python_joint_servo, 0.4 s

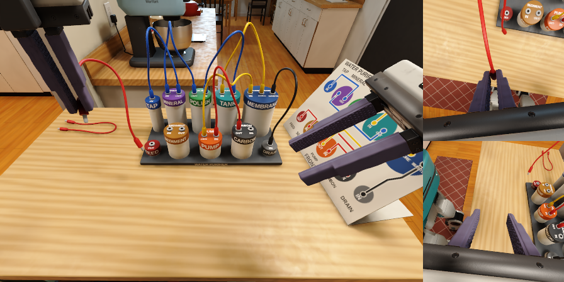R joints 53 61 -22 124 116 -87 -25, 355 -142 283, 5 72 -70, 100 -6 1, 56. L joints 125 43 -94 96 115 -106 73, 435 220 332, 5 2 -100, 31 -95 0, 13. Torso joints 375. Base. Head 0 43. Camera 153 0 509, 73 0 -68, 0 -100 0
right.servo_j([0.923, 1.056, -0.388, 2.165, 2.029, -1.514, -0.436])
right.gripper.move(0.056)
left.servo_j([2.184, 0.757, -1.648, 1.672, 2.002, -1.849, 1.266])
left.gripper.move(0.013)
torso.move(0.375)
base.move(0.000, 0.000, 0.000)
head.move(0.001, 0.751)

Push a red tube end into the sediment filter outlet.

right.servo_j([0.926, 1.056, -0.387, 2.164, 2.030, -1.515, -0.435])
left.servo_j([2.229, 0.730, -1.532, 1.847, 2.004, -1.786, 1.116])
left.gripper.move(0.000)
